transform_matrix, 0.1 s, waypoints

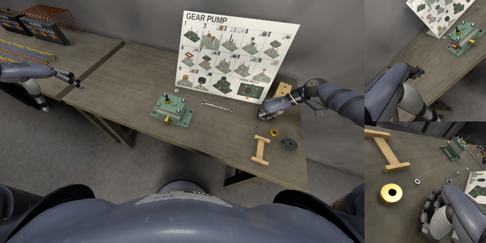R 482 -406 855, 0 0 -100, -7 100 0, 3, tips 18 33 106, 19 58 107, 7 43 73, -10 40 65, -21 39 59. L 400 399 1093, 0 0 -100, -87 50 0, 96, tips 15 12 123, 21 -106 124, 4 -106 125, -13 -107 122, -28 -104 102. Base. Head 1 58. Camera 119 2 1406, 52 1 -85, 2 -100 0
right matrix: -0.998 -0.067 0.001 0.482 -0.067 0.998 -0.001 -0.406 -0.001 -0.001 -1.000 0.855; gripper: 0.003; thumb: 0.018 0.033 0.106; index: 0.019 0.058 0.107; middle: 0.007 0.043 0.073; ring: -0.010 0.040 0.065; little: -0.021 0.039 0.059
left matrix: -0.497 -0.868 0.002 0.400 -0.868 0.497 -0.003 0.399 0.002 -0.003 -1.000 1.093; gripper: 0.096; thumb: 0.015 0.012 0.123; index: 0.021 -0.106 0.124; middle: 0.004 -0.106 0.125; ring: -0.013 -0.107 0.122; little: -0.028 -0.104 0.102
base: 0.000 0.000 0.000
head: 0.023 1.019

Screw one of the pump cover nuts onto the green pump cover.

right matrix: -0.998 -0.058 0.001 0.482 -0.058 0.998 -0.003 -0.407 -0.001 -0.003 -1.000 0.855; gripper: 0.001; thumb: 0.018 0.038 0.103; index: 0.019 0.053 0.104; middle: 0.007 0.043 0.072; ring: -0.010 0.040 0.064; little: -0.020 0.039 0.056
left matrix: -0.497 -0.868 0.002 0.400 -0.868 0.497 -0.003 0.399 0.002 -0.003 -1.000 1.094
